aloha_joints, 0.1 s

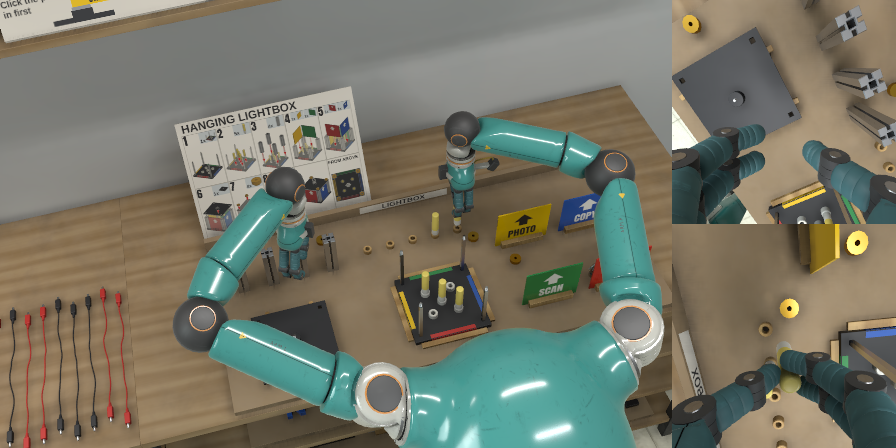R joints 126 49 -76 81 -78 96 64, 563 -76 141, 0 -1 -100, -100 4 0, 4, tips 0 -11 145, 12 5 145, -12 15 147. L joints 145 92 -96 109 -65 97 16, 456 302 207, 0 0 -100, 87 -50 0, 28, tips 0 23 145, 12 -22 147, -12 -22 147. Torso joints 363. Base. Camera -558 350 1549, 63 -8 -77, -22 -97 -8
[2.526, 1.608, -1.671, 1.901, -1.138, 1.685, 0.284, 0.22, 0.000, 0.023, 0.145, 0.012, -0.022, 0.147, -0.012, -0.022, 0.147, 2.193, 0.850, -1.332, 1.420, -1.358, 1.674, 1.111, 0.03, 0.000, -0.011, 0.145, 0.012, 0.005, 0.145, -0.012, 0.015, 0.147, 0.363, 0.000, 0.000, 0.000]

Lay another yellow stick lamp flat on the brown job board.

[2.526, 1.608, -1.671, 1.902, -1.139, 1.685, 0.285, 0.23, 0.000, 0.023, 0.145, 0.012, -0.022, 0.147, -0.012, -0.023, 0.147, 2.252, 0.855, -1.274, 1.495, -1.299, 1.751, 0.937, 0.00, 0.000, -0.003, 0.142, 0.012, 0.002, 0.144, -0.012, 0.007, 0.144, 0.363, 0.000, 0.000, 0.000]
